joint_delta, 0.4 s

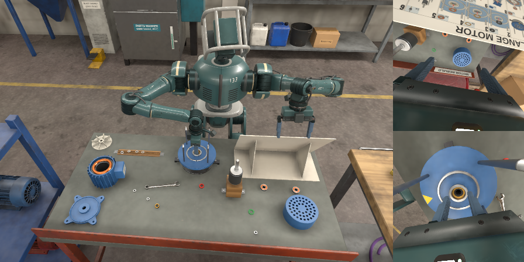R joints 97 37 -103 129 -91 80 1, 322 -106 869, 0 0 -100, 100 0 0, 42. L joints 116 66 -85 114 98 -104 48, 414 308 1086, 26 6 -96, 0 100 6, 110. Torso joints 331. Base. Camera 1195 -22 1839, -72 -7 -69, -8 100 -1

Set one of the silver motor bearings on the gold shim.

R545509548502576539488500
